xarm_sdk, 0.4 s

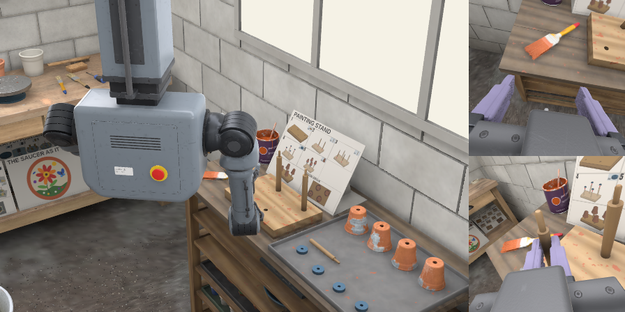R 670 -200 1043, 95 6 -32, 2 -99 -12, 15. L 710 133 1020, 50 -58 -65, -76 -65 -1, 94. Base. Camera -1544 -476 2300, 87 13 -48, 14 -99 -1
right.set_servo_cartesian([670.0, -200.0, 1042.9, -159.9, -70.0, -17.9])
right.set_gripper_position(133)
left.set_servo_cartesian([710.5, 132.5, 1019.6, -179.5, -49.8, -49.6])
left.set_gripper_position(850)
base.move(0.0, 0.0, 0.0)

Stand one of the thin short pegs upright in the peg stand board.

right.set_servo_cartesian([695.8, -168.8, 1011.6, -180.0, -74.9, 6.8])
right.set_gripper_position(0)
left.set_servo_cartesian([710.5, 132.5, 1019.7, -179.5, -49.8, -49.6])
